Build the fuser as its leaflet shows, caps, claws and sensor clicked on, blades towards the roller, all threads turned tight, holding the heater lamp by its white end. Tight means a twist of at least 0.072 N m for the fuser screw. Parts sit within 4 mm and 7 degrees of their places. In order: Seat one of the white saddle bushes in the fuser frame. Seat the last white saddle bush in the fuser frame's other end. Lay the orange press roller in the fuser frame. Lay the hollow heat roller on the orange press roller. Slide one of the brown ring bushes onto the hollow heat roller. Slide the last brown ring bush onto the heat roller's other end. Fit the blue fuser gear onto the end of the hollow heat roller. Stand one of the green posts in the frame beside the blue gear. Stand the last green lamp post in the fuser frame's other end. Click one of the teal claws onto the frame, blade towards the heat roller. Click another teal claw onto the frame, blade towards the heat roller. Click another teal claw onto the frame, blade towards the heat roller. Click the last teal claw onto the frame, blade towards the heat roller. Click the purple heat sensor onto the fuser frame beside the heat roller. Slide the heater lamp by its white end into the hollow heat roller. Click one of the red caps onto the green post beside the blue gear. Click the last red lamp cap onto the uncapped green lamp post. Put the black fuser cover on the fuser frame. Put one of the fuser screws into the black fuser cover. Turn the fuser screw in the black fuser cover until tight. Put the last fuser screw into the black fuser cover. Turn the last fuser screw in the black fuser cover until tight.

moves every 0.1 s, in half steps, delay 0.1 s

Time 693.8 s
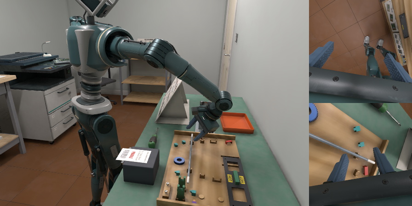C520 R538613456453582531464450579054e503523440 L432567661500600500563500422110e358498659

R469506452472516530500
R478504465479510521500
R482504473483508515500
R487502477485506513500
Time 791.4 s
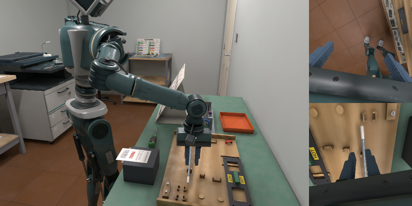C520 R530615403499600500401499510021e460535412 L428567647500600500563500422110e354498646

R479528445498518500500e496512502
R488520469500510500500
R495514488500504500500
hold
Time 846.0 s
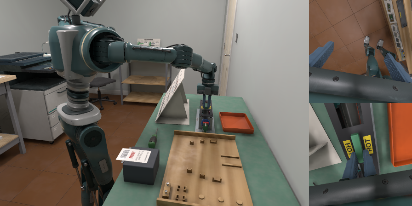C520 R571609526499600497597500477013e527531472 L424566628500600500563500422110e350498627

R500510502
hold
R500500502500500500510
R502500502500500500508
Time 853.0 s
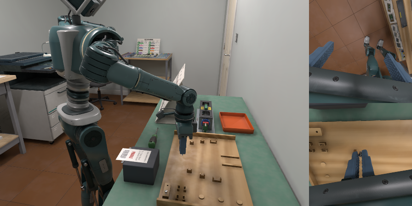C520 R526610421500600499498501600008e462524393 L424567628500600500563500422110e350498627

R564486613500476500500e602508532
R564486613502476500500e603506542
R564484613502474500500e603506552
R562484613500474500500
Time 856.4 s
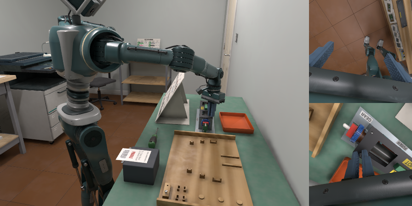C520 R571610500500600500441500581008e524530448 L424567628500600500563500422110e350498627

R500502500500548500500
R500502500500598500500
R500502500500622500500e502494504
R500502500500622500500
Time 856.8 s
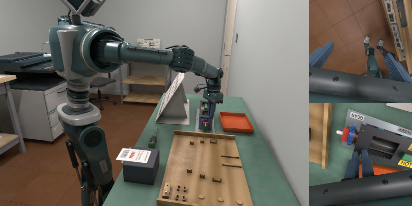C520 R571610500500600500482500598008e524530448 L424567628500600500563500422110e350498627

R500502500498622500500
R500502500500624502500
R500502500500624500500
R500502500500624500500
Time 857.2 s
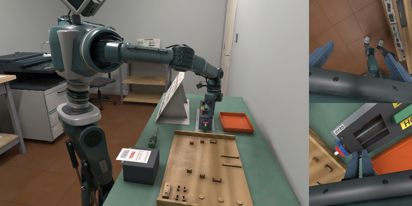C520 R571610501499600500565500576008e524529449 L424567628500600500563500422110e350498627

R500502500498624500500e502494506
R500502500500622500500
R500502500500622500500
R500502500500624500500
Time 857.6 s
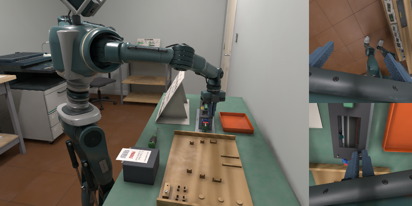C520 R572610501500600500600500498008e524528449 L424567628500600500563500422110e350498627

R500502500500624500500
R500502500500622500500e500494504
R500502500500624502500
R500502500498624502500
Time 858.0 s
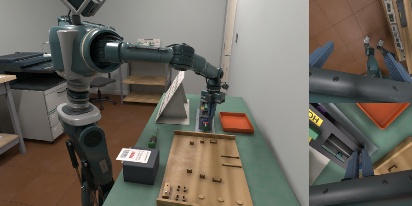C520 R572610501500600500561500421008e524528449 L424566628500600500563500422110e350498627

R500502498498624500500
R500502498498622500500
R500502498500622500500
R500502500500624500500e500494502
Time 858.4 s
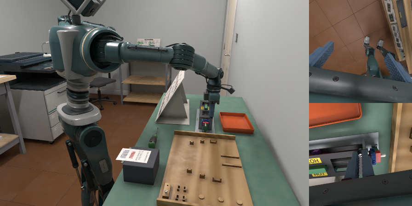C520 R572610501500600500477500403008e524528449 L424567628500600500563500422110e350498627

R498502500498624500500
R498502500498624500500
R498502500500622500500
R498502500500622502500
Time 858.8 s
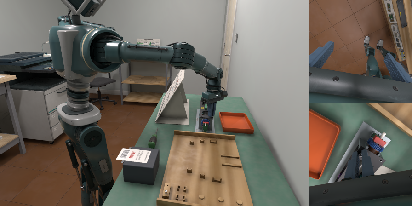C520 R572610500500600499410500457008e524527450 L424567628500600500563500422110e350498627

R498502500500622502500e502492506
R498502500500616500510
R498502500500574500507
R502500500500530500500
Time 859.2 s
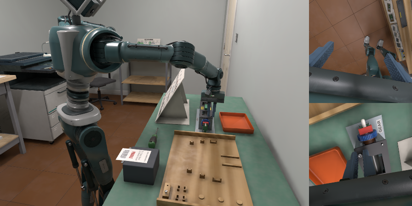C520 R571611501500600500407500538017e525526450 L424567628500600500563500422110e350498627

R502498500
R500498500500492500500
R500498500500450500500
R500500500500404500500
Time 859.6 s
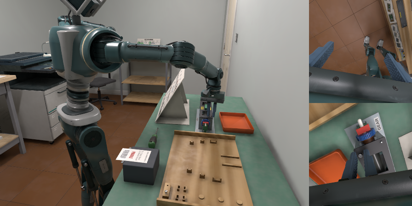C520 R571610500500600500407500538015e525526450 L424567628500600500563500422110e350498627

R500502500500380500500
R500502500500376500500
R500500500500376500500
R500498500500376500500
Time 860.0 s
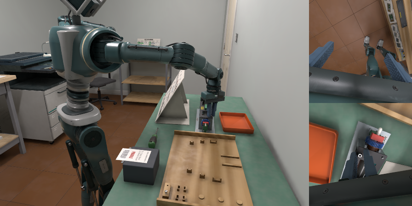C520 R571611500500600500410500456015e524527449 L424567628500600500563500422110e350498627

R500500500500376500500e500498502
R500500500500376500500
R500500500502376500500
R500500500502378500500
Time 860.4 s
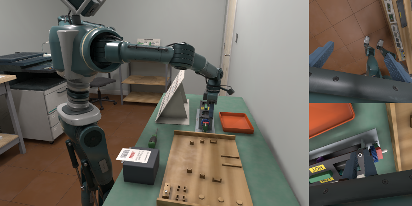C520 R571610501500600500478500402015e524527449 L424567628500600500563500422110e350498627

R500500500500378500500
R500500500500376500500
R500500500500376500500e500498502
R500500500500376500500
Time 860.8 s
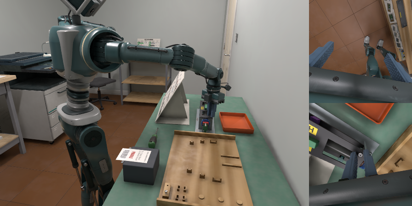C520 R571611500500600500562500422015e524528449 L424567628500600500563500422110e350498627

R500500502502376500500
R500500500500376500500
R502500498500376500500
R500500500500376500500
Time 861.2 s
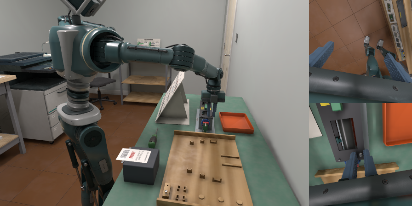C520 R571610500500600500600500499015e524529449 L424567628500600500563500422110e350498627

R500500500500378500500e500498502
R500500500500378500500
R500500500502376500500
R500502500500376502500
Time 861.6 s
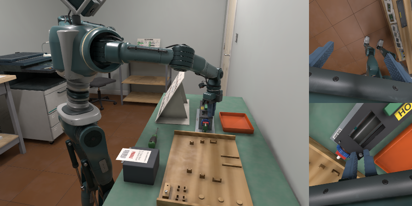C520 R571610500500600500564500577015e524529449 L424567628500600500563500422110e350498627

R502500500500376500500
R500500500500376500500e500496502
R498500500500376500500
R500498502500384500485
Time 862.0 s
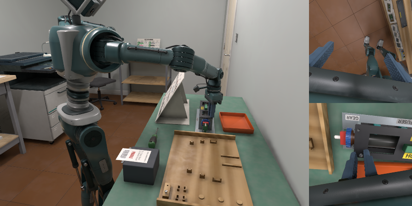C520 R571611500500600500480500598015e524529449 L424567628500600500563500422110e350498627

R500500500500426500500
R500500500500472500500
R500500500
R500500500500508500500
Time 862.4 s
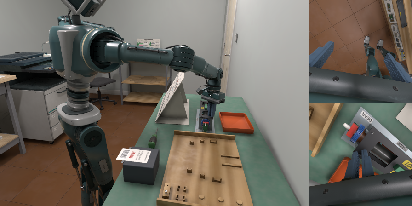C520 R571610500500600500440500580008e524529449 L424567628500600500563500422110e350498627

R500500500500550500500
R500502500500596500500
R500502500500618500500
R500502500500622500500e500494502
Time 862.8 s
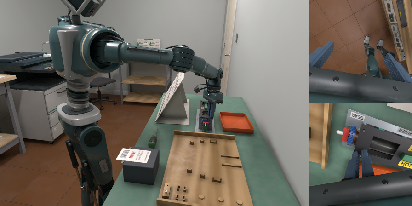C520 R571610500500600500481500598008e524530449 L424567628500600500563500422110e350498627

R500502500500624500500
R500502498500624500500
R500502498500624500500
R500502498500624502500
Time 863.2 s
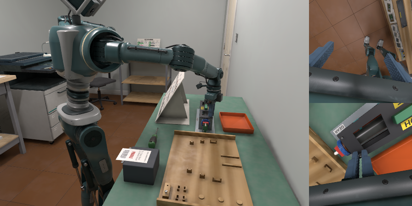C520 R571610501500600500564500577008e524529449 L424567628500600500563500422110e350498627

R500502498498624502500e502498506
R500502498498622500500
R500502498498624500500
R500502498500624500500
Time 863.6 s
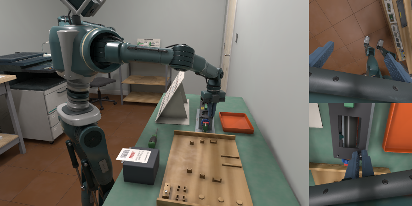C520 R572610501500600500600500499008e524529449 L424567628500600500563500422110e350498627

R500502498500624500500e500494502
R498502498498622500500
R498502498498624502500
R498502498498624502500
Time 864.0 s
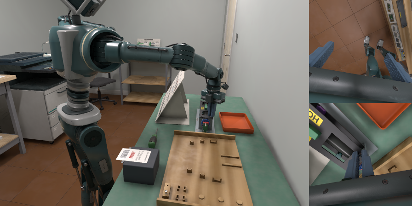C520 R572610501500600500562500421008e524528449 L424567628500600500563500422110e350498627

R498502498498624500500
R498502498498624500500
R498502498500624500500e500494502
R498502498500622502500
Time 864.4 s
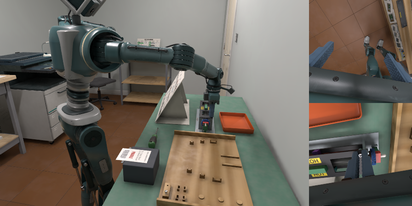C520 R572610501500600500477500403008e524528449 L424567628500600500563500422110e350498627

R498502498500622502500
R498502500498624502500
R498502500498624500500
R498502500498616500500e502494506
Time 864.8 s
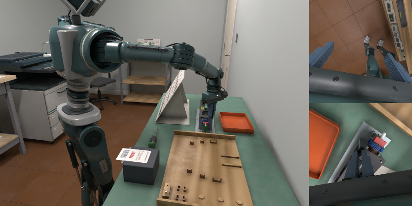C520 R572611500500600500410500457008e524527449 L424567628500600500563500422110e350498627

R498502500500574500500
hold
R498502500500504502500
hold
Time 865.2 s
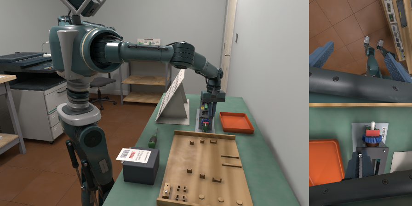C520 R572611500500600500400500500008e524526450 L424567628500600500563500422110e350498627

hold
R500502500500548500500
R500502500500590500500
R500502500500572500500
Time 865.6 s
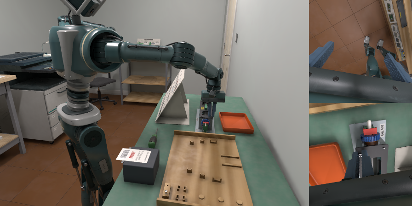C520 R572611500500600500402500522008e524527450 L424567628500600500563500422110e350498627

R500502500500528500500
hold
hold
R500502500500500500510
R500502500500500500507
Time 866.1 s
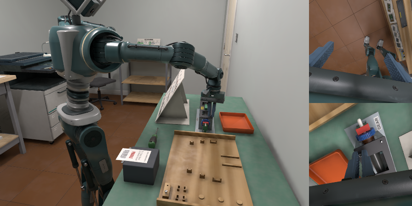C520 R572611500500600500410500543008e524527450 L424567628500600500563500422110e350498627

hold
hold
R500498500500490500500
R500498500500450500500
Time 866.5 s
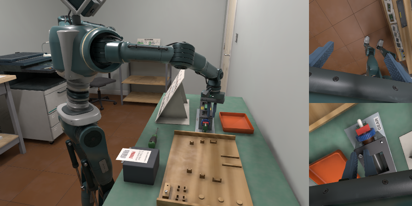C520 R571611500500600500410500543015e524527450 L424567628500600500563500422110e350498627

R500500500500406500500
R500500500500382500500
R500500500500376500500e500498502
R500500500502376502500
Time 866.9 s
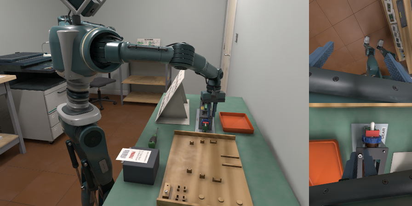C520 R571611500500600499401500488015e524527449 L424567628500600500563500422110e350498627

R500500502502376502500
R500502500500376500500
R500500500500376498500
R500500500500376500500
